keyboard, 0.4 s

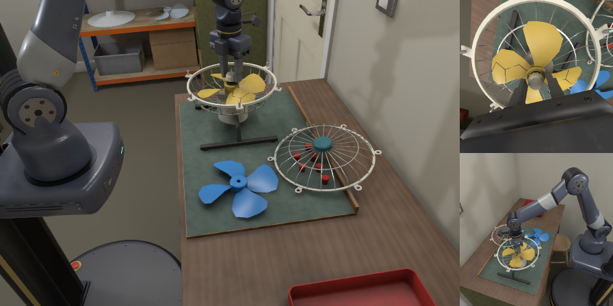R -16 464 912, 0 100 1, 74 0 -67, 41. Base. Camera 1465, -3 64 77, 100 4 0

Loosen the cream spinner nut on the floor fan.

> w1 e1 x40
